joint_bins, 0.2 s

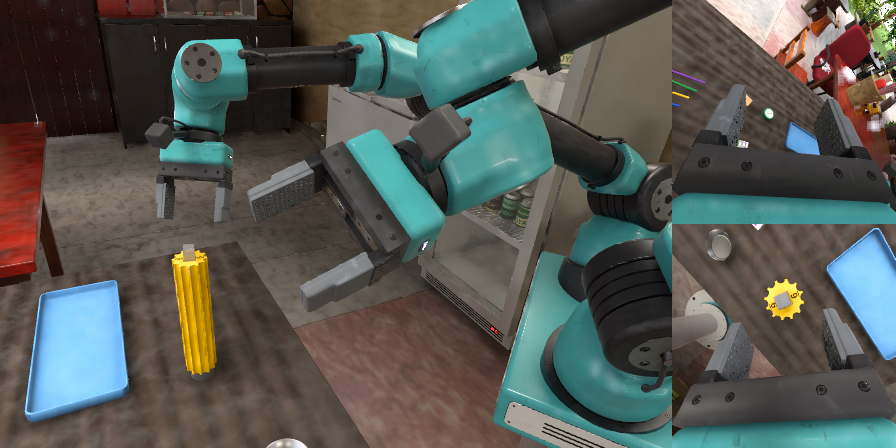R joints -44 74 34 13 78 107, 622 355 288, -21 43 -88, 90 44 0, 72. L joints 21 -17 134 60 -43 150, 317 554 429, 54 78 -31, 79 -35 50, 72. Camera 156 800 602, 40 -79 -46, -88 -48 5

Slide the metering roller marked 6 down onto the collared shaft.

130 126 118 127 140 129 195 128 128 128 128 128 128 195
